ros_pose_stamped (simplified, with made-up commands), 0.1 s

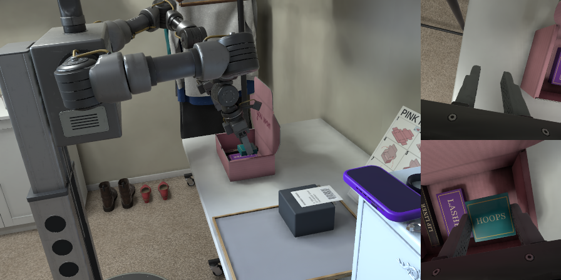R 525 -29 910, 31 -1 -95, -3 -100 1, 54. L 500 267 965, 31 -9 -95, -3 -100 9, 30. Base. Camera 188 -1186 1491, 17 90 -41, 97 -22 -8
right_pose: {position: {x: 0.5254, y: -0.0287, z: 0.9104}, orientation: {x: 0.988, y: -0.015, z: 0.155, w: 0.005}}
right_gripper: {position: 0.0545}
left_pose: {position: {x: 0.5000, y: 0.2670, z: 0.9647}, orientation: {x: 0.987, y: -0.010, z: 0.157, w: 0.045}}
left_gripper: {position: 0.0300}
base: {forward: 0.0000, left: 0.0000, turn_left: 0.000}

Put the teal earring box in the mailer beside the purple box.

right_pose: {position: {x: 0.5287, y: -0.0262, z: 0.8653}, orientation: {x: 0.987, y: -0.015, z: 0.158, w: 0.003}}
right_gripper: {position: 0.0476}
left_pose: {position: {x: 0.5003, y: 0.2658, z: 0.9649}, orientation: {x: 0.987, y: -0.010, z: 0.156, w: 0.045}}
